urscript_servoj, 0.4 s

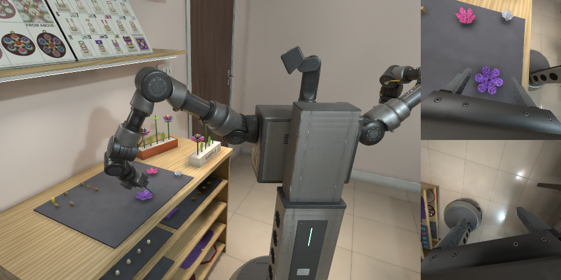R joints -5 128 3 117 -68 31 127, 361 -520 184, 0 0 -100, 0 -100 0, 110. L joints 32 135 -130 105 28 49 -128, 3 629 56, 51 -29 -81, -49 -87 0, 84. Torso joints 601. Base. Camera -932 370 654, 92 -1 -38, -1 -100 1
servoj([-0.0872, 2.2279, 0.0592, 2.0503, -1.1903, 0.5487, 2.2088]) # right
rq_move(0) # right
servoj([0.5532, 2.3594, -2.2604, 1.8353, 0.4953, 0.8625, -2.2373]) # left
rq_move(60) # left
set_torso([0.601])
set_base([0.000, 0.000, 0.0000])

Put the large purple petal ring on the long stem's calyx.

servoj([0.5658, 2.3400, -2.2740, 1.8320, 0.4921, 0.8441, -2.2444]) # left
set_base([0.000, 0.000, -0.0001])
